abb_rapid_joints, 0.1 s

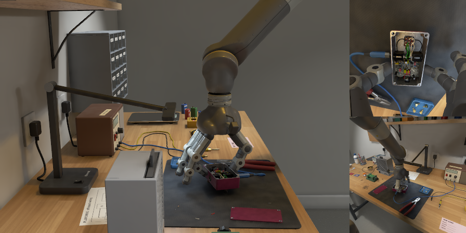R joints -58 41 -1 94 -13 52 -17, 379 497 905, 0 0 -100, 50 87 0, 57, tips 0 -42 168, 30 94 176, 0 39 170, -30 98 175. Torso joints 778. Camera -304 1285 1289, 71 -66 -22, -68 -73 -2
MoveAbsJ [-57.8,40.8,-0.6,94.0,-13.5,52.4,-16.9], vmax, fine, tool0;
g_MoveTo 57.0;
Set_thumb [0.0,-41.6,168.3];
Set_index [30.3,94.4,176.2];
Set_middle [0.0,38.7,169.5];
Set_ring [-30.3,97.9,175.0];
Set_torso [778.4];

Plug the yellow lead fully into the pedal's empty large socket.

MoveAbsJ [-57.8,40.8,-0.5,94.2,-13.7,52.5,-17.4], vmax, fine, tool0;
g_MoveTo 43.4;
Set_thumb [0.0,-41.5,169.3];
Set_index [30.3,94.2,176.3];
Set_middle [0.0,38.7,170.6];
Set_ring [-30.3,100.9,174.0];
